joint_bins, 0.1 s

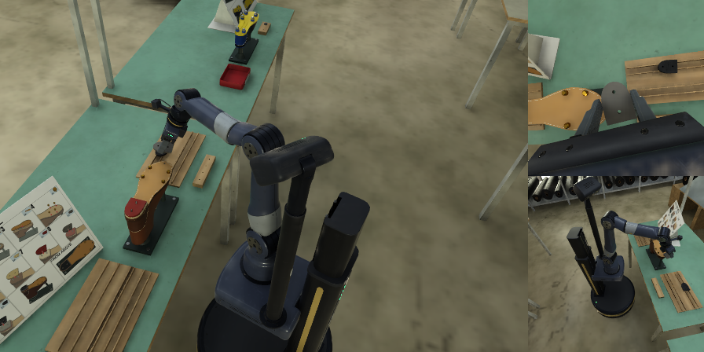R joints 16 14 78 17 69 -45, 525 -74 236, 38 17 -91, 42 -91 0, 50. Torso joints 369. Base. Camera -262 831 1318, 28 -64 -72, -88 -48 8

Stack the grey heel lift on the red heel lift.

122 126 127 132 136 111 103 128 128 128 128
